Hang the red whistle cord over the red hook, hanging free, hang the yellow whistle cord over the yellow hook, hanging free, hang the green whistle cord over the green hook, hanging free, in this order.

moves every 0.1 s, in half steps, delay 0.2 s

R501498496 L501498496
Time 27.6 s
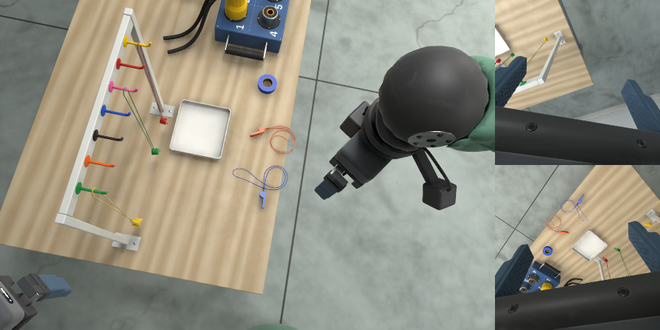C574 R545628287500600500428500431110e670574264 L443618235500600500428500431110e393582120

hold
R500496497499502502500
R500498500496504505500
R502500501496506509500e499506504
R502504504495508511500
R503504507491512513500e511516505
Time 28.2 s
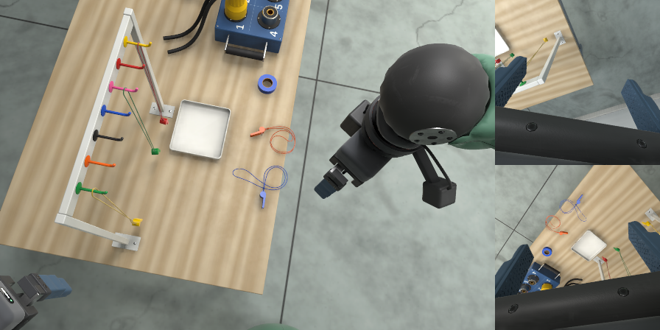C574 R545628288499600498427498432110e671576264 L443618235500600500428500431110e394581120

R501504508487514518500e514520505
R499506512485518521500e519526504
R498508513484520523500e523534506
R498508516481522526500e524540508
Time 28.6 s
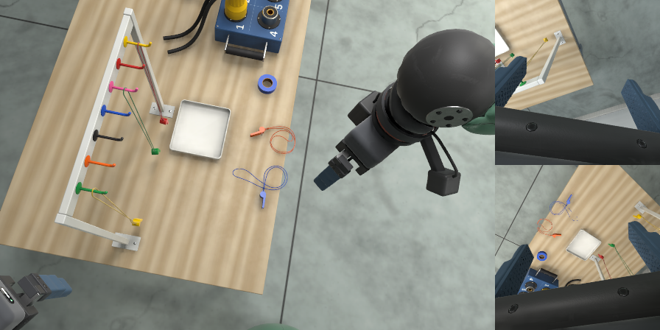C574 R545630290488599492422486439110e675580264 L444618235500600500428500431110e393581120

R496506519480524528500e526544509
R494506523479524529500e525550510
R490506525475526531500e525558513
R487506528472528532500e524560515
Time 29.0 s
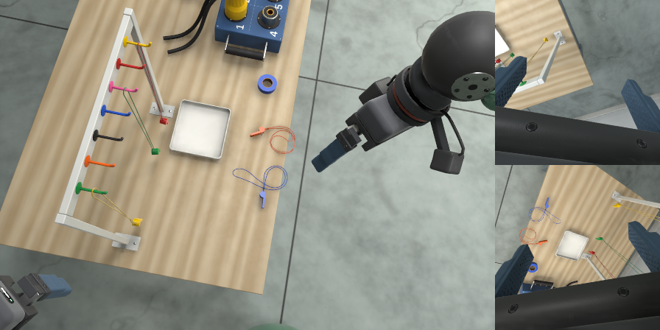C574 R545632294468593482419463455110e683589264 L444618235500600500428500431110e393581120

R485506531471530533500e523564516
R481506536468530534500e520570520
R481506540465532534500e515578523
R477508545463532535500e510582527
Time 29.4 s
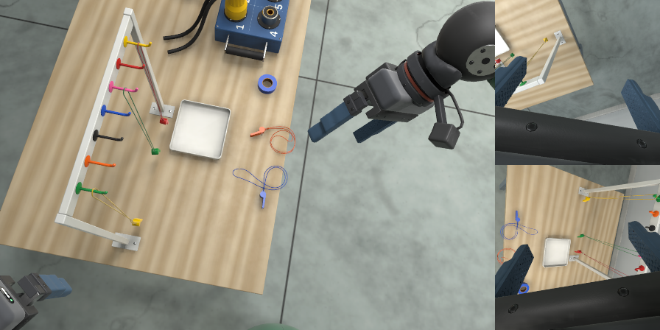C574 R542634301443578474424438482110e690603265 L444618235500600500428500431110e393582120

R474508546463532535500e507584527
R473512547462530532500e499586532
R471514551459530530500e493594537
R467516553457530528500e487590538
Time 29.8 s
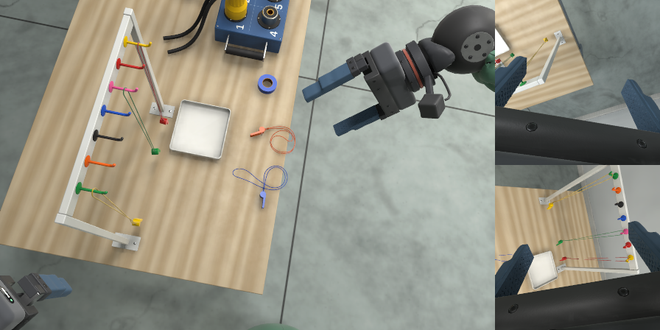C574 R537636311419553473442420517110e694619268 L444618235500600500428500431110e393582120

R460520552457528528500e481588540
R458526551457526526500e474592543
R455528552456526523500e467590545
R453530548457524518500e464582543
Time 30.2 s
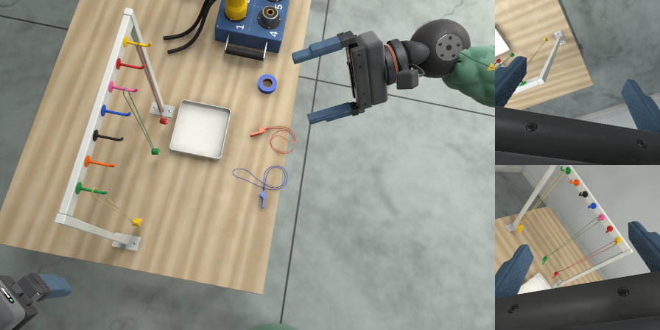C574 R531639322407529478464421549110e693635274 L444618235500600500428500431110e393582120

R451534544458522517500e460574542
R448538541459520515500e456574544
R447538536462518512500e452564542
R446538530463518510500e448556541
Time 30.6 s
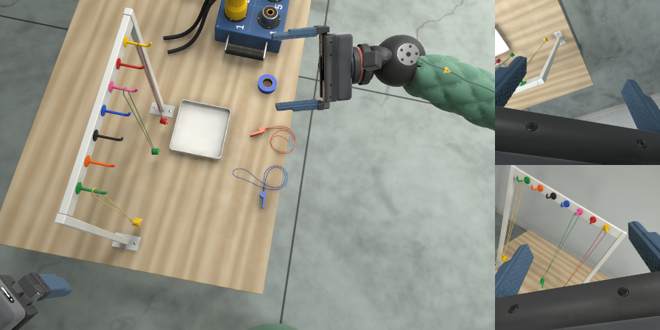C574 R519648335401506491489441580110e687650282 L444618235500600500428500431110e393582120

R444540526464516509500e450550538
R446538523468514507500e449542537
R449538520470514503500
R452536515472512502500
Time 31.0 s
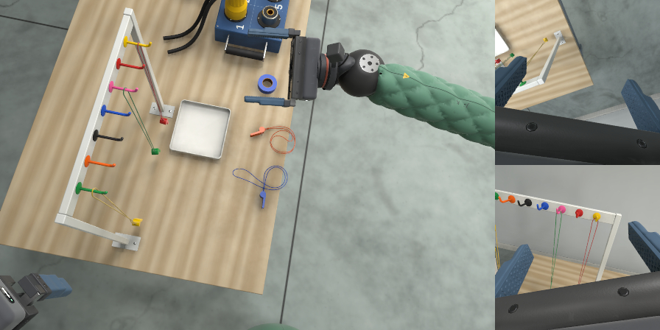C574 R508657343400498503504465594110e678660289 L443618235500600500428500431110e393582120

R457534508476510502500
R461530506480510500500
R465526504483508500500
R472520502486506499500
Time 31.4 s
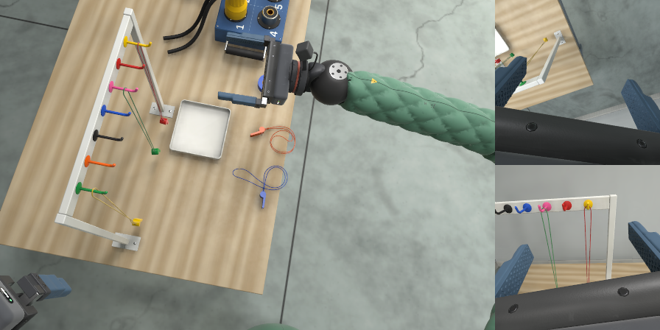C574 R497665347401497512512486598110e670667294 L443618235500600500428500431110e393582120

R477518501488504499500
R483510500491504499500
R488508496
R495502496498502499500
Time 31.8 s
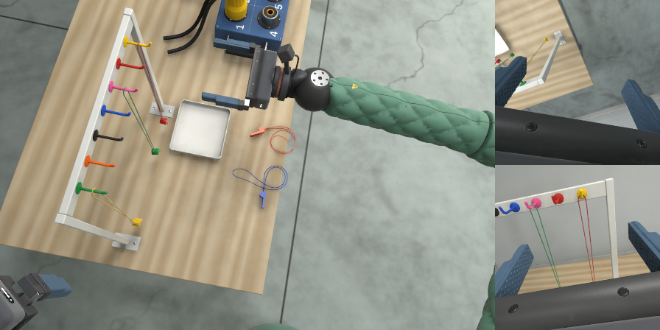C574 R490671349401499517517497599110e664669297 L443618235500600500428500431110e393581120

hold
hold
R502498497500500500500
hold
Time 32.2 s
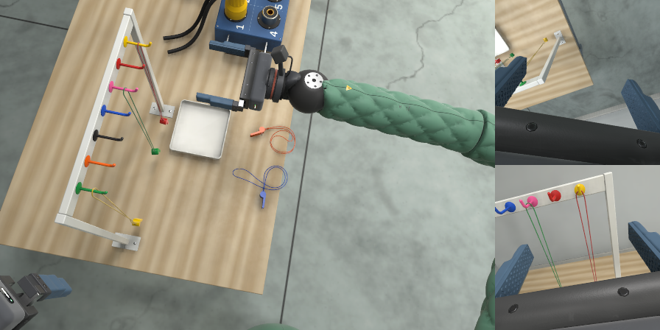C574 R488672349402500518518500598110e663669298 L444618235500600500428500431110e393581120

R497496498500500500460
R490496497500500500460
R478496499500500500460
R462498502500500500460
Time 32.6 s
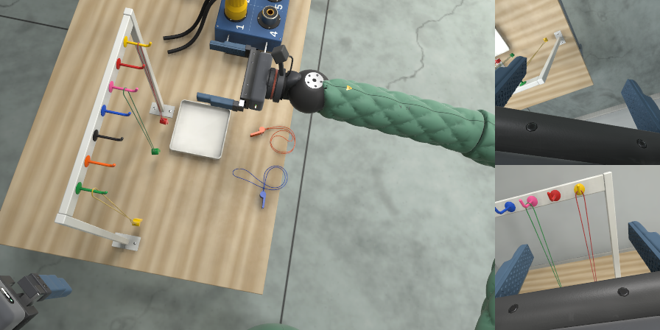C574 R488672349402500518518500598110e663669298 L444618235500600500428500431110e393582120

R445498505500500500460
R431500507500500500460 L498498496
R425502508500500500468
R434504506
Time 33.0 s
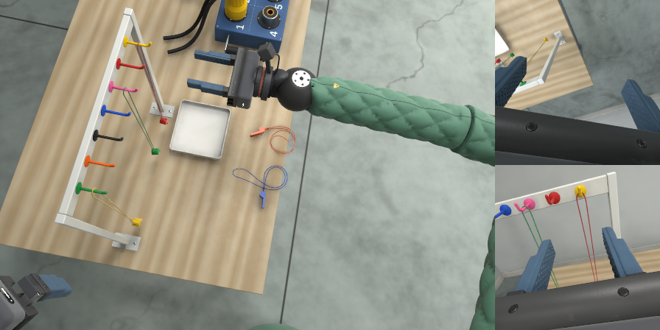C574 R482673350402500518518500598056e656669302 L444618235500600500428500431110e393582120

R448504504
R469500502
R483498500 L504496495
R496496499
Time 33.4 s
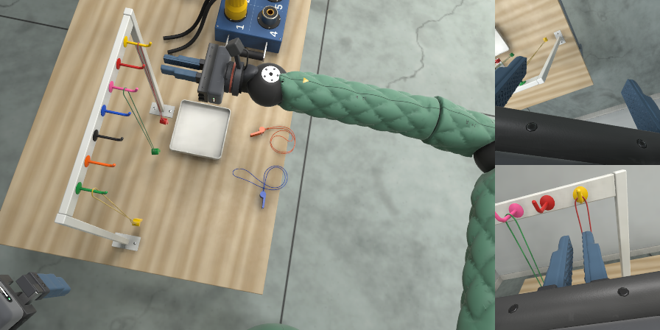C574 R467674353402500518518500598013e643671307 L443618235500600500428500431110e393581120

hold
hold
R498496496
hold
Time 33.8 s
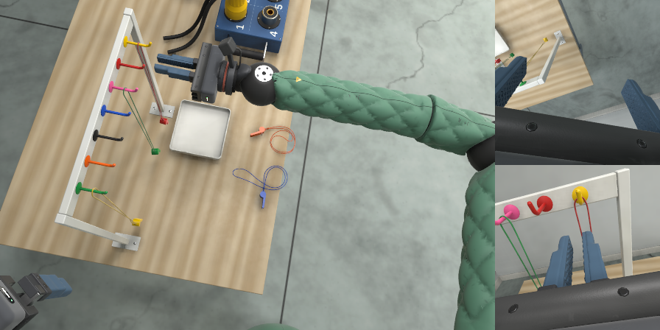C574 R464674353402500518518500598013e641671308 L444618235500600500428500431110e394581120

R499496494 L499496494
R500492493
hold
L501498496
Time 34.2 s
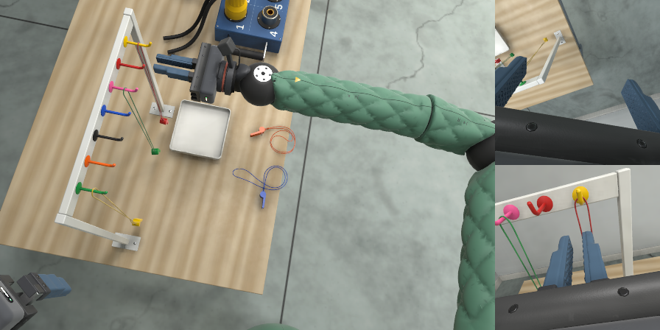C574 R464675353402500518518500598013e640671308 L443618235500600500428500431110e393581120

hold
hold
R488500499
R479502502502500501500
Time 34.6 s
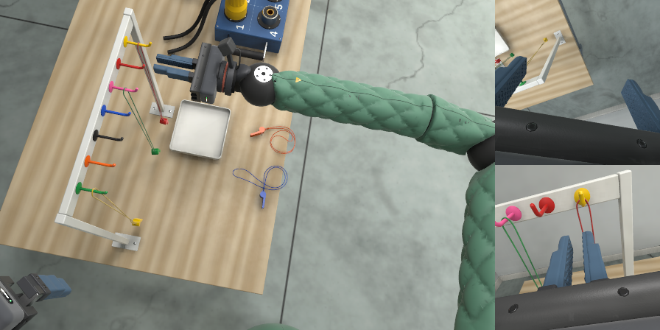C574 R464674353402500518518500598013e641671308 L443618235500600500428500431110e393581120

R470502503
R468498504
R468494504
R473494500
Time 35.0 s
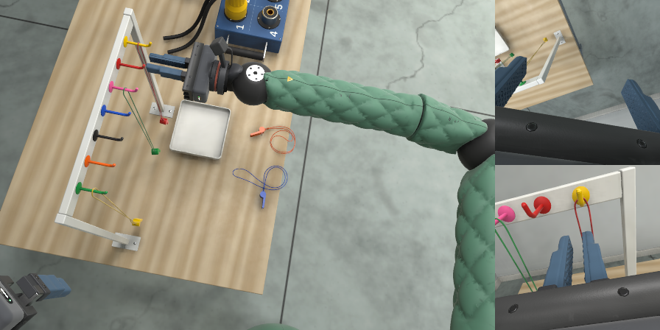C574 R459675354402500518518500598013e637673310 L443618235500600500428500431110e393582120

R483496500
R491496499
hold
hold
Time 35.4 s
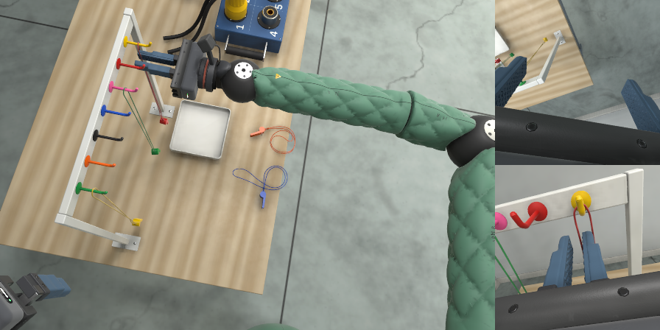C574 R454675355402500518518500598013e631673311 L443618235500600500428500431110e393581120

R501496496500500500497
hold
hold
R500496497500500500497
hold
